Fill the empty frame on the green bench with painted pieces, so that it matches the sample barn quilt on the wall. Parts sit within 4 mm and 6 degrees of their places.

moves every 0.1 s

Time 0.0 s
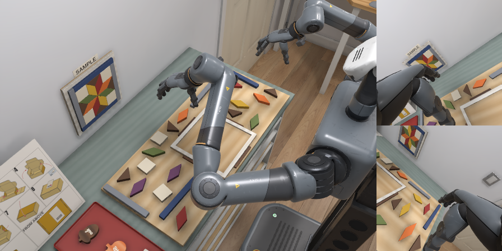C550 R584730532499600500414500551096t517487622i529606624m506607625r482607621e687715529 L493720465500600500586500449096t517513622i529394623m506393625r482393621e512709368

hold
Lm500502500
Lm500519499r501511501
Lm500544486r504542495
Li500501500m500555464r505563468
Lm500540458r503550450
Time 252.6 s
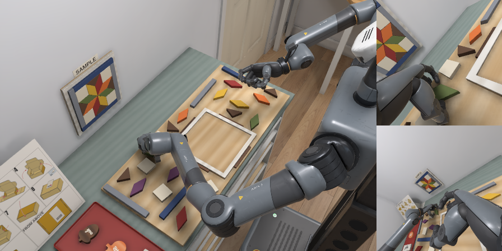C550 R552719485439511422427530561025t517518608i527575609m506544575r487540567e674674533 L465786454500600501552500414028t518484608i527424609m506456575r487459567e521722357

R487442522439517519500e510538505
R492446532437515520500e505540505
R498455541436513522500e500544505
R502467545436512522500e494547505
R505482547436510521500e488546504
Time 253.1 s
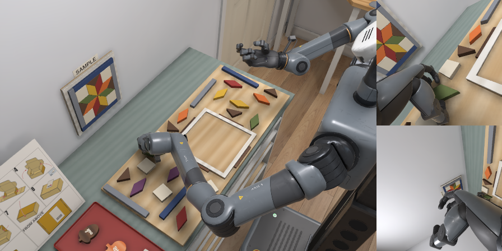C550 R550693506441421484420555526025t517518608i527575609m506544575r487540567e676695536 L465786454500600501552500414028t518484608i527424609m506456575r487459567e521722357

R506498544438508521500e482544504
R505513537441507520500e476541504
R504525528444507519500e471538504
R503534518449507517500e468535502
R502541508454506514500e467529501
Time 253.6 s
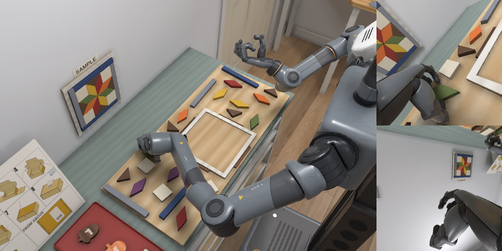C550 R554704525473435571405529490025t517518608i527575609m506544575r487540567e663715538 L465786454500600501552500414028t518484608i527424609m506456575r487459567e521722357

R502544498458506512500e465524500
R502543491463506510500e464519499
R503539485469506507500e466515498
R504536482474506505500e467513497
R505531480479506504500e469510497
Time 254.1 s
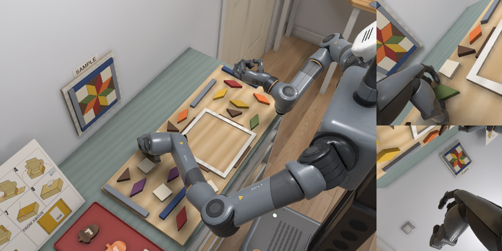C550 R556728519489483598401506490025t517518608i527575609m506544575r487540567e645724538 L465786454500600501552500414028t518484608i527424609m506456575r487459567e521722357

R506526481483505503500e472507496
R506521483487505502500e476505497
R506516486490504501500e480503497
R505512489493503501500e485502497
R504508492496502501500e490501498
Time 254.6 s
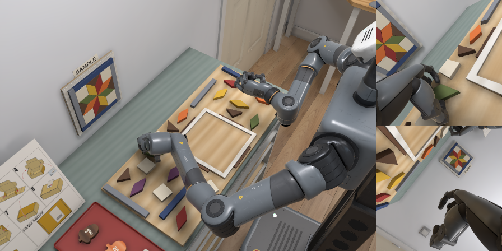C550 R559738511497502600400501497025t517518608i527575609m506544575r487540567e634727537 L465786454500600501552500414028t518484608i527424609m506456575r487459567e521722357

R502504496498501500500e494500499
hold
hold
hold
R500500499
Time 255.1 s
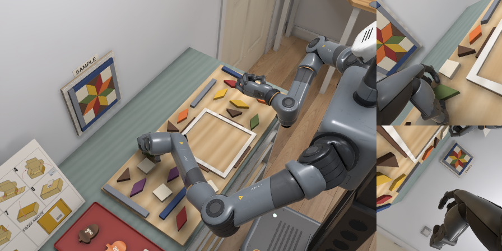C550 R559738511497503600400502497025t517518608i527575609m506544575r487540567e632727536 L465786454500600501552500414028t518484608i527424609m506456575r487459567e521722357

R498502498498500500500e496498500
R495505496495499499500e492494502
R491508494492497498500e486488503
R488511492490497497500e481484504
R488513490488498496500e477479504
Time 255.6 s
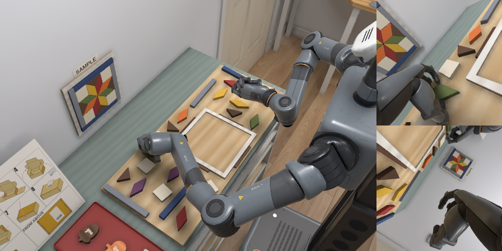C550 R555743508494515599400504494025t517518608i527575609m506544575r487540567e626722537 L465786454500600501552500414028t518484608i527424609m506456575r487459567e521722357

R490516489486499494500e475474504
R494517490486500493500e474468503
R499517493487503492500e474464502
R504516497489506492500e474461499
R509514502492509492500e476459498
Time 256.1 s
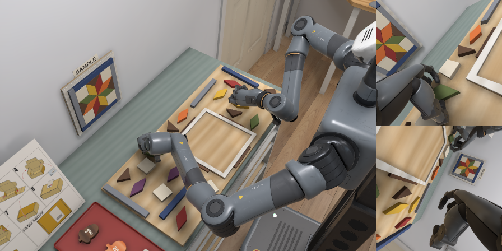C550 R554753504503536593401515497025t517518608i527575609m506544575r487540567e612705539 L465786454500600501552500414028t518484608i527424609m506456575r487459567e521722357

R514510506494512492500e479459496
R517506510496514493500e483461495
R518502512498514494500e488464495
R518500513500513495500e491467495
R516498513501512497500e493472494
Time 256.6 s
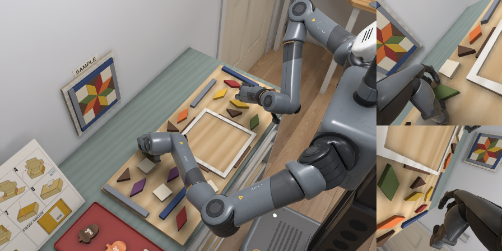C550 R564755510528538588405525520025t517518608i527575609m506544575r487540567e604685536 L465786454500600501552500414028t518484608i527424609m506456575r487459567e521722357

R513497510501510498500e495480494
R509497506501507499500e497489496
Re498494498
R501500501
hold
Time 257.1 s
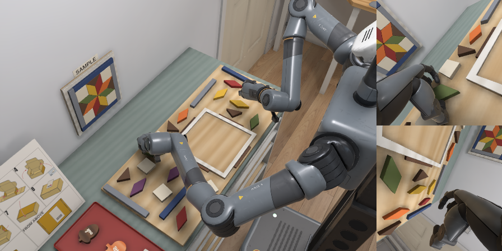C550 R567754512536537586408526528025t517518608i527575609m506544575r487540567e602679534 L465786454500600501552500414028t518484608i527424609m506456575r487459567e521722357

hold
hold
R499500499
R496502495499498500500e499505501
R491504488496494500500e500512501
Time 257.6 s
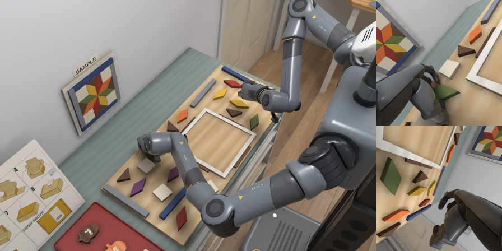C550 R566754511534538586407526525025t517518608i527575609m506544575r487540567e602680534 L465786454500600501552500414028t518484608i527424609m506456575r487459567e521722357

R485507480494491500500e499520502
R479508473493488500500e497527501
R475507468492486501500e498535500
R472504465491485503500e502542500
R471500465491485504500e506546500
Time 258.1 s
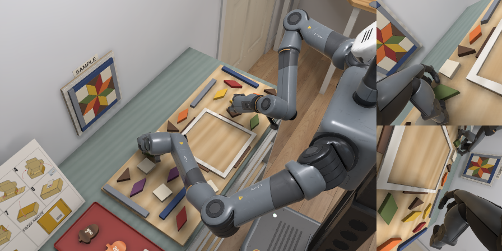C550 R552758495513551585404526499025t517518608i527575609m506544575r487540567e601696534 L465786454500600501552500414028t518484608i527424609m506456575r487459567e521722357

R471496469492485506500e509547497
R471492475493487508500e513549495
R473487483495490509500e517550493
R476485493497493509500e519548491
R480485504499496509500e522544490
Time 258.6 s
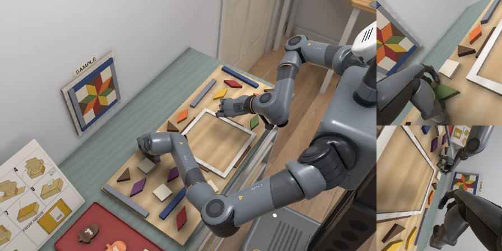C550 R537753485491559580403513479025t517518608i527575609m506544575r487540567e608721531 L465786454500600501552500414028t518484608i527424609m506456575r487459567e521722357

R485486512502499508500e522539489
R490488517503501506500e521533488
R494491519503502505500e519526489
R497495517504503503500e516520491
R499497513503502502500e511513493
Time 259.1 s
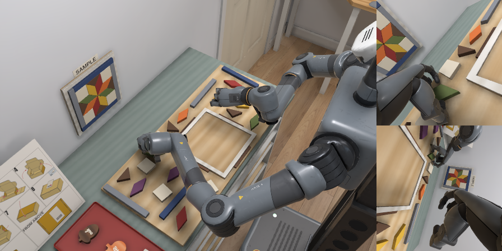C550 R533748493488555582402506482025t517518608i527575609m506544575r487540567e618738525 L465786454500600501552500414028t518484608i527424609m506456575r487459567e521722357

R500498507502501501500e506506497
hold
R500500500
hold
hold
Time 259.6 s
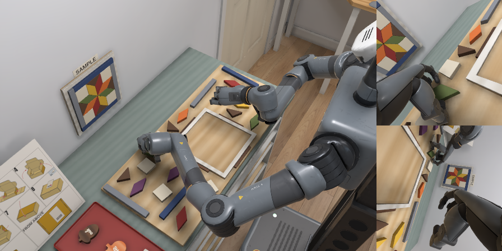C550 R533748495489554584402505483025t517518608i527575609m506544575r487540567e619739524 L465786454500600501552500414028t518484608i527424609m506456575r487459567e521722357

hold
R500499501500500501500
R498498503501498502500e504501501
R496496505502497502500e508503502
R495494508503495503500e511502503
